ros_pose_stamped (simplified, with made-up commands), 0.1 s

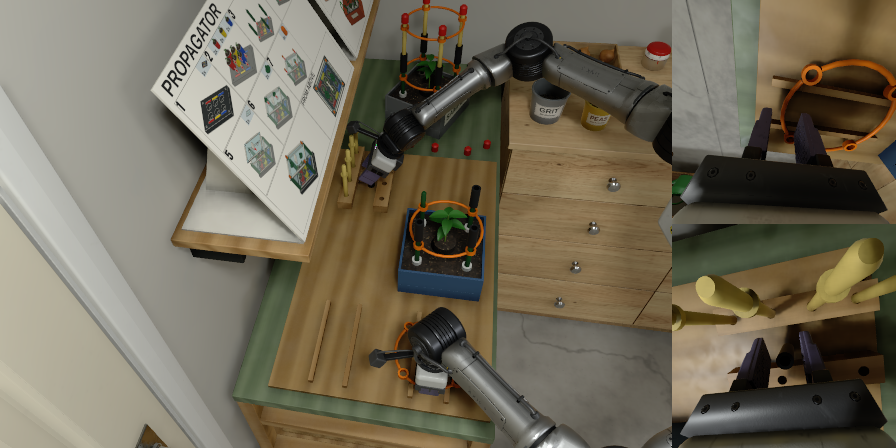R 644 -462 58, 48 -13 -87, -26 -97 0, 38. L 586 103 63, 0 1 -100, -26 -97 -1, 30. Base. Camera 726 545 1093, 1 -63 -77, -100 7 -7
right_pose: {position: {x: 0.6445, y: -0.4623, z: 0.0582}, orientation: {x: 0.958, y: -0.125, z: 0.257, w: 0.035}}
right_gripper: {position: 0.0382}
left_pose: {position: {x: 0.5861, y: 0.1035, z: 0.0627}, orientation: {x: -0.992, y: 0.129, z: -0.001, w: 0.003}}
left_gripper: {position: 0.0304}
base: {forward: 0.0000, left: 0.0000, turn_left: 0.000}

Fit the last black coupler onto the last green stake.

right_pose: {position: {x: 0.6445, y: -0.4623, z: 0.0502}, orientation: {x: 0.958, y: -0.125, z: 0.257, w: 0.035}}
left_pose: {position: {x: 0.5862, y: 0.1030, z: 0.0627}, orientation: {x: -0.992, y: 0.129, z: -0.001, w: 0.003}}
base: {forward: 0.0000, left: -0.0001, turn_left: 0.000}
